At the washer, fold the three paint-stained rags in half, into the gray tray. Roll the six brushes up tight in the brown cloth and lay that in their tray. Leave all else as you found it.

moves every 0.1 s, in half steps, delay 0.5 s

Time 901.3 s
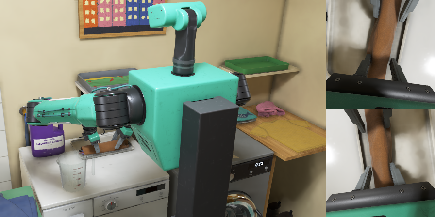C522 R447741704457590498452479585044e560672683 L425741691513594532548522415046e390650593

R500502500495500497500 L502504499492498496500
R499502498495500497500 L501504497492500496500
R502504499495500497500 L501506497492500496500
R502504499495500497500 L502504499495500497500
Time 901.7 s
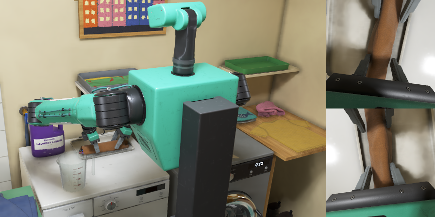C522 R447741704459591495451483586044e558672683 L424741692515595529549518414049e391651594

R502502499495500497500 L502504499495500497500
R500502500495500497500 L501504497495500497500
R500504500495500497500 L501504497495500497497
R502504499494500496500 L500504500495500497496
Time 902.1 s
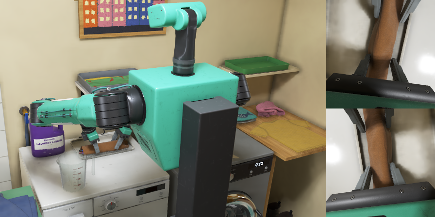C522 R447742705461592491451487586044e556672682 L424743692518595524549513414049e392652596

R502502499 L500504500495500497500
R500500500497500499500 L502502499495500497503
R501500497497500499500 L501500497
hold
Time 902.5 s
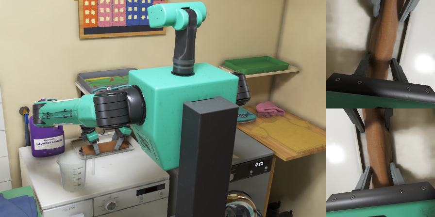C522 R447743705463592488451492587044e554672682 L424744692520596520549508413047e394653597

hold
hold
L502498499
hold
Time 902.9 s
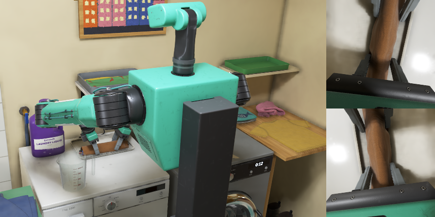C522 R447744705465592485450495587044e551672681 L424745692522596517549504413048e396654599

hold
L501498497
hold
R502498499501500502505
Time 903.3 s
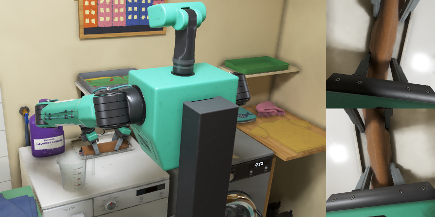C522 R447744705465592485450496587044e551672681 L424745692522596517549504413048e396654599

R500496500503500501500
R501494502505500503509
R499490503508500504500
R501492504510500505506
R502492506513500506500
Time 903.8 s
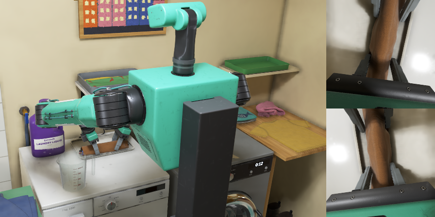C522 R447744705465592485450496587044e551672681 L424745692522596517549504413048e396654599

R504492507513500508503
R506492504513500508500
R510492505515500508503
R510492505515500508500
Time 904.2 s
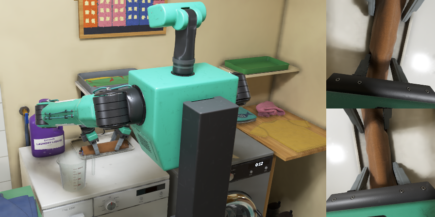C522 R446743706463592488451491586064e552672681 L424745692522596517549504413048e396654599

R510492505516500510500
R509492503514500510500
R509492503513500508500
R512494505510502505500
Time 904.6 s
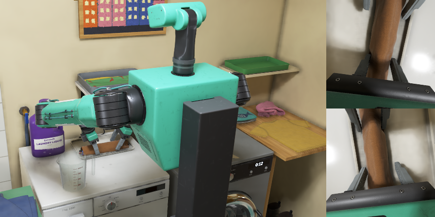C522 R447742708458591497451480585070e557673682 L424745692522596517549504413048e396654599

R514496504506500504500e512496505
R516498503505500503500
R514496504
R514498504503500501500
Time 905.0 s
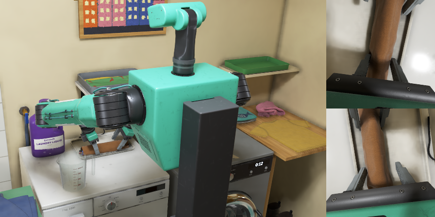C522 R449741709452587507453468582070e563673683 L424745692522596517549504413048e396654599

R516498505505500503497
R516498503505500503500
R515496501503500503497
R516496503
